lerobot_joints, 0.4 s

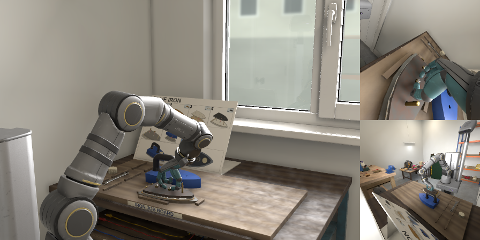R joints 25 27 7 90 34 73 -114, 480 -39 37, 1 -1 -100, 14 99 -1, 9, tips 15 24 91, 14 55 92, 6 36 62. Torso joints 422. Base. Camera -578 -574 498, 89 42 -19, 42 -91 -1
{"j1.pos": 24.9, "j2.pos": 27.4, "j3.pos": 7.4, "j4.pos": 90.4, "j5.pos": 34.3, "j6.pos": 72.6, "j7.pos": -114.0, "grip.pos": 11, "thumb_x.pos": 14.8, "thumb_y.pos": 24.1, "thumb_z.pos": 90.6, "index_x.pos": 14.5, "index_y.pos": 54.7, "index_z.pos": 91.8, "middle_x.pos": 5.5, "middle_y.pos": 36.3, "middle_z.pos": 62.3, "t1.pos": 422.1, "forward.pos": 0.0, "left.pos": 0.0, "turn_left.pos": 0.0}

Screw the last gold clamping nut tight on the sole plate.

{"j1.pos": 24.8, "j2.pos": 27.4, "j3.pos": 7.4, "j4.pos": 90.5, "j5.pos": 34.3, "j6.pos": 72.6, "j7.pos": -113.8, "grip.pos": 2, "thumb_x.pos": 14.8, "thumb_y.pos": 28.1, "thumb_z.pos": 90.6, "index_x.pos": 15.4, "index_y.pos": 47.8, "index_z.pos": 91.8, "middle_x.pos": 5.5, "middle_y.pos": 36.6, "middle_z.pos": 61.6, "t1.pos": 422.1, "forward.pos": 0.0, "left.pos": 0.0, "turn_left.pos": 0.0}
